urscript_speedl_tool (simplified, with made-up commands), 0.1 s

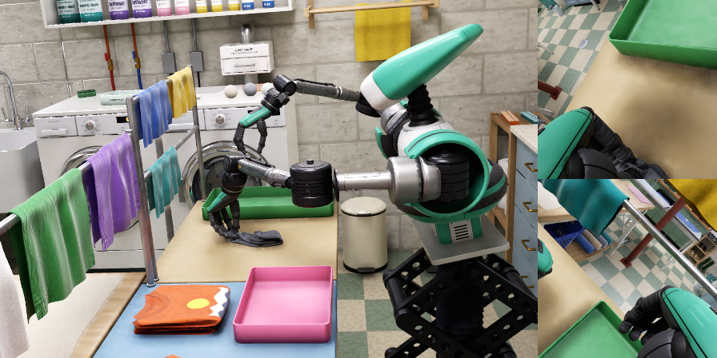R -89 466 1874, -8 100 -2, -99 -8 -14, 31, tips 15 24 124, 21 70 125, 4 70 126, -13 70 122, -28 72 110. L -153 653 1667, 17 98 -14, 76 -22 -61, 0, tips 14 -36 126, 18 -51 126, 3 -49 127, -13 -47 122, -28 -49 109. Base. Camera 675, -2 29 96, 100 8 0

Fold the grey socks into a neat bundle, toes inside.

right: speedl(in_tool([0.000, 0.000, 0.000, 0.00, 0.00, 0.00]), a=5)
right: rq_move(173)
right: set_thumb([0.000, 0.000, 0.000])
right: set_index([0.000, 0.000, 0.000])
right: set_middle([0.000, 0.000, 0.000])
right: set_ring([0.000, 0.000, 0.000])
right: set_little([0.000, 0.000, 0.000])
left: speedl(in_tool([-0.004, 0.034, -0.063, 0.27, 0.01, -0.10]), a=5)
left: rq_move(255)
left: set_thumb([0.000, 0.000, 0.000])
left: set_index([0.000, 0.000, 0.000])
left: set_middle([0.000, 0.000, 0.000])
left: set_ring([0.000, 0.000, 0.000])
left: set_little([0.000, 0.000, 0.000])
set_base([0.000, 0.000, 0.00])
